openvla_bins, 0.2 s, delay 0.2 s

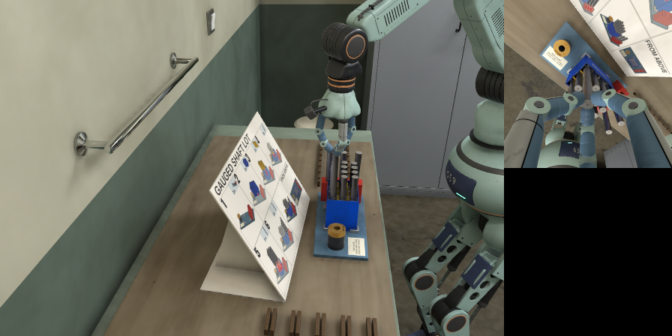R 200 -47 1128, 2 87 50, -10 -50 86, 10, tips 0 -13 145, 11 6 146, -12 6 146. Base. Camera 750, -3 -88 -47

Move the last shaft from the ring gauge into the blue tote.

128 144 136 128 128 128 16 128 128 128 128 128 128 128 128 128 128 128 128
